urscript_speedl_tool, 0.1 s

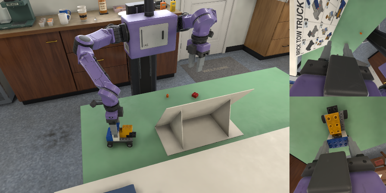R -164 686 648, 0 100 0, -2 0 -100, 63. L 221 455 799, 0 100 0, -54 0 84, 41. Base. Camera 787, -2 62 79, 100 3 0

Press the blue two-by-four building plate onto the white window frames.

speedl(in_tool([-0.005, -0.005, 0.000, 0.00, 0.00, 0.00]), a=5) # right
rq_move(46) # right
speedl(in_tool([0.000, 0.000, 0.000, 0.00, 0.00, 0.00]), a=5) # left
rq_move(145) # left
set_base([0.000, 0.000, 0.00])
